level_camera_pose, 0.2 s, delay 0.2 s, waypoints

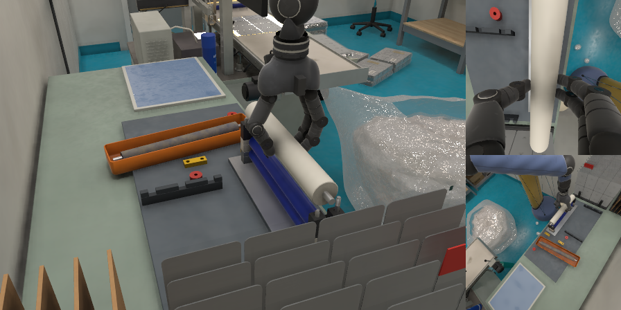R 92 414 677, 0 100 0, 95 0 32, 41, tips 0 -32 176, 15 32 178, -15 31 178. Base. Camera 1442, -1 54 84, 100 2 0
R523603419500600500595500532041t500500500i500500500m500500500 B500500500

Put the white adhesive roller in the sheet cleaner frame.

R523603420500600500595500532027t500523492i500480494m500481495
